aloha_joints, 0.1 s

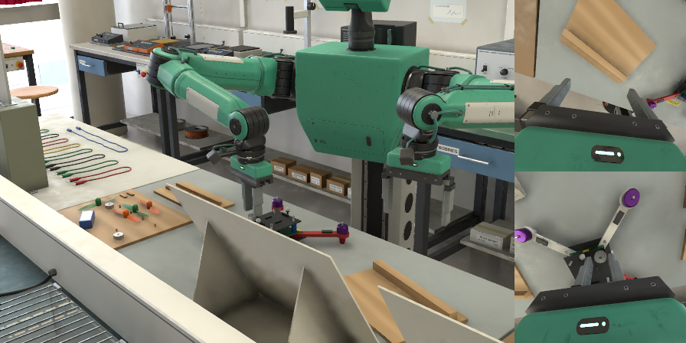R joints 104 20 -106 99 -79 77 -84, 557 -22 91, 0 0 -100, -35 -94 0, 31. L joints 105 63 -97 102 98 -95 -143, 564 384 171, 0 0 -100, -3 -100 0, 110. Torso joints 593. Base. Camera 1688 825 680, -76 -56 -33, -58 81 -4
[1.838, 1.104, -1.685, 1.787, 1.708, -1.667, -2.494, 1.00, 1.810, 0.350, -1.847, 1.720, -1.374, 1.350, -1.463, 0.28, 0.593, 0.000, 0.000, 0.000]

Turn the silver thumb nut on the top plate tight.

[1.838, 1.104, -1.685, 1.787, 1.708, -1.666, -2.494, 1.00, 1.792, 0.353, -1.829, 1.720, -1.391, 1.366, -1.951, 0.28, 0.593, 0.000, 0.000, 0.000]
